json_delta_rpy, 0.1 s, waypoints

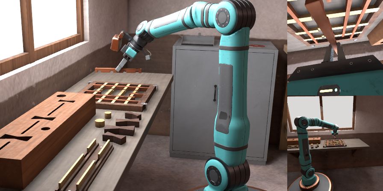R 521 -458 146, 60 -1 -80, 2 100 0, 13. Camera 369 1407 546, 2 -96 -28, -100 -2 1

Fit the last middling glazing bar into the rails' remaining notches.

{"arm": {"position": {"x": 4.1, "y": -32.8, "z": -22.8}, "rotation": {"roll": -0.3, "pitch": 0.0, "yaw": 0.5}, "grip": 0.00}}
